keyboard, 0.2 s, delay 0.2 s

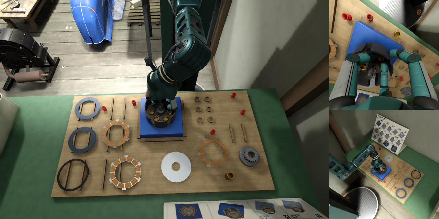R -3 540 317, 4 100 7, 100 -4 3, 30, tips 0 -23 152, 21 12 153, -20 11 153. Base. Camera 1450, -1 89 46, 100 1 0

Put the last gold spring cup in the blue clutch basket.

> r3 middle 0 1 -1
